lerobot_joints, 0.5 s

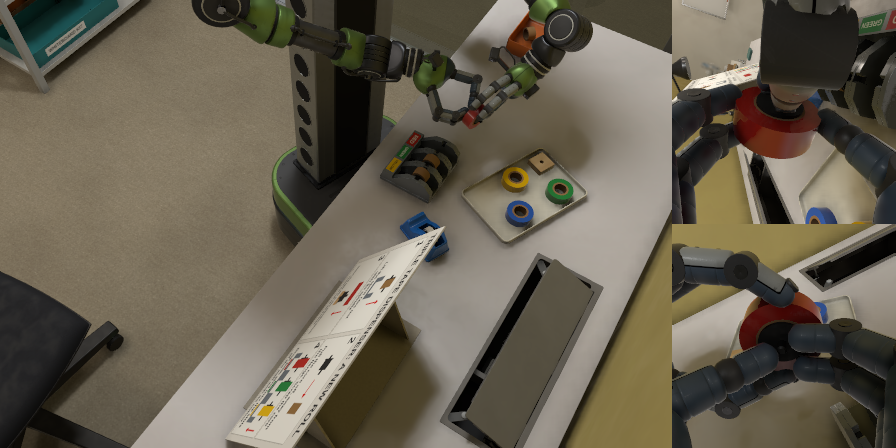R joints -60 -32 94 35 31 79, 354 -34 145, 97 7 -25, 1 -97 -24, 7, tips 0 -12 128, 12 11 129, -12 12 130. L joints -9 -11 94 38 -88 -75, 364 -27 144, 2 -97 -24, -26 23 -94, 41, tips 0 28 144, 12 -35 146, -12 -25 146. Torso joints 726. Base. Camera 888 -790 1127, -42 33 -85, 61 79 0
{"right_j1.pos": -60.3, "right_j2.pos": -31.8, "right_j3.pos": 93.5, "right_j4.pos": 35.5, "right_j5.pos": 31.0, "right_j6.pos": 79.4, "right_grip.pos": 5, "right_thumb_x.pos": 0.0, "right_thumb_y.pos": -12.1, "right_thumb_z.pos": 127.7, "right_index_x.pos": 11.5, "right_index_y.pos": 11.2, "right_index_z.pos": 128.6, "right_middle_x.pos": -11.5, "right_middle_y.pos": 12.4, "right_middle_z.pos": 130.4, "left_j1.pos": -9.1, "left_j2.pos": -10.8, "left_j3.pos": 94.0, "left_j4.pos": 37.7, "left_j5.pos": -88.1, "left_j6.pos": -74.5, "left_grip.pos": 33, "left_thumb_x.pos": 0.0, "left_thumb_y.pos": 28.3, "left_thumb_z.pos": 144.3, "left_index_x.pos": 11.5, "left_index_y.pos": -35.1, "left_index_z.pos": 146.4, "left_middle_x.pos": -11.5, "left_middle_y.pos": -25.3, "left_middle_z.pos": 145.8, "t1.pos": 726.2, "forward.pos": 0.0, "left.pos": 0.0, "turn_left.pos": 0.0}

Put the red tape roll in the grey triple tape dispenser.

{"right_j1.pos": -61.3, "right_j2.pos": -31.9, "right_j3.pos": 93.8, "right_j4.pos": 37.5, "right_j5.pos": 31.4, "right_j6.pos": 77.7, "right_grip.pos": 25, "right_thumb_x.pos": 0.0, "right_thumb_y.pos": -29.6, "right_thumb_z.pos": 131.1, "right_index_x.pos": 11.5, "right_index_y.pos": 28.6, "right_index_z.pos": 131.9, "right_middle_x.pos": -11.5, "right_middle_y.pos": 24.4, "right_middle_z.pos": 130.4, "left_j1.pos": -9.2, "left_j2.pos": -11.3, "left_j3.pos": 94.3, "left_j4.pos": 37.8, "left_j5.pos": -88.3, "left_j6.pos": -74.8, "left_grip.pos": 21, "left_thumb_x.pos": 0.0, "left_thumb_y.pos": 15.8, "left_thumb_z.pos": 141.8, "left_index_x.pos": 11.5, "left_index_y.pos": -19.9, "left_index_z.pos": 143.3, "left_middle_x.pos": -11.5, "left_middle_y.pos": -23.6, "left_middle_z.pos": 145.8, "t1.pos": 726.2, "forward.pos": 0.0, "left.pos": 0.0, "turn_left.pos": 0.0}
